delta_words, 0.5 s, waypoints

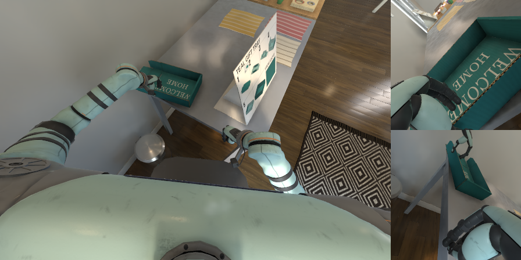R 125 513 171, 1 100 -1, -45 1 89, 0, tips 11 39 100, 20 40 104, 2 40 105. L -200 536 446, 0 100 0, -36 0 -93, 39, tips 12 -13 104, 17 -66 105, 3 -65 105. Base. Head 6 63. Camera 1400, -1 92 39, 100 1 0

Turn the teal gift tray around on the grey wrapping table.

R right 0 open 1t496498501i500499500m500502501 L down 24 tipaway 0 close 1t500500500m500500500 B500500500
